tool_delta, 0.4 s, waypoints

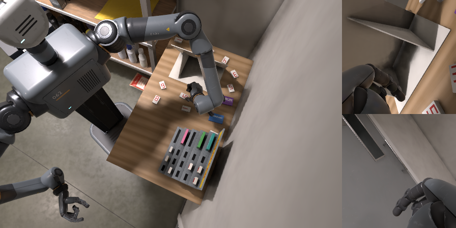R -394 1030 -130, 93 21 -29, -26 -14 -95, 23, tips 16 19 123, 26 74 125, 6 44 75, -13 40 67. L 98 1044 457, -50 84 20, -35 1 -94, 26, tips 17 -17 123, 26 -75 125, 6 -44 75, -13 -40 67. Base. Camera 1145, 0 95 31, 100 0 0

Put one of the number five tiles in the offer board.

R500500500500500500501t500500500i500500500m500500500r500500500 L521489560510507492501t500500500i500500500m500500500r500500500 B500500500
